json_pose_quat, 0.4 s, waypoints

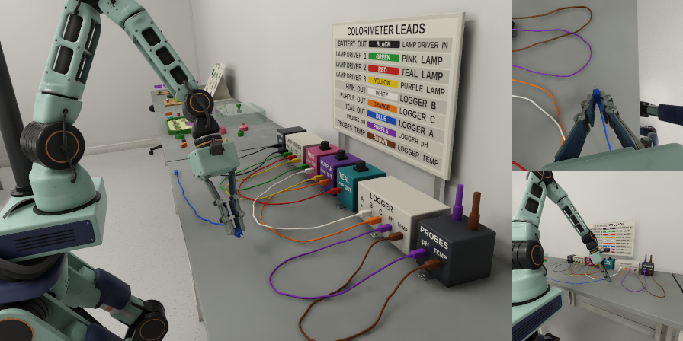R 391 -185 858, 11 -41 -90, -96 -27 0, 13. Base. Camera 233 -973 1266, 25 91 -33, 95 -29 -7
{"arm": {"position": [0.391, -0.185, 0.858], "rotation": [0.132, 0.778, -0.589, 0.173], "gripper": 0.013}, "base": [0.000, 0.000, 0.000]}

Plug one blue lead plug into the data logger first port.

{"arm": {"position": [0.499, -0.171, 0.865], "rotation": [0.089, 0.891, -0.399, 0.199], "gripper": 0.000}}
